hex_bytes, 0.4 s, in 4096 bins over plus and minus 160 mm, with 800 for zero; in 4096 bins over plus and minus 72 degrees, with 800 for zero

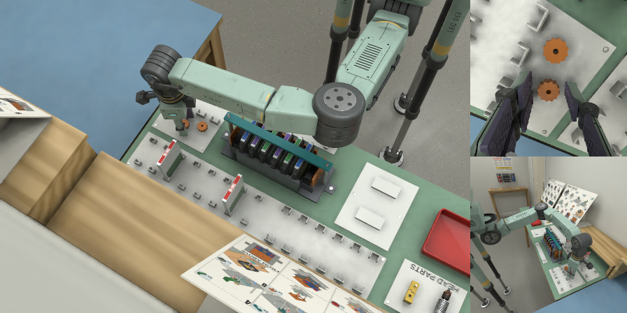R -224 1123 572, 0 100 0, -2 0 -100, 38. Base. Camera 1146, -8 92 39, 100 9 0

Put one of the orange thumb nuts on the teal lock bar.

7FE802805800800800FF7800800800
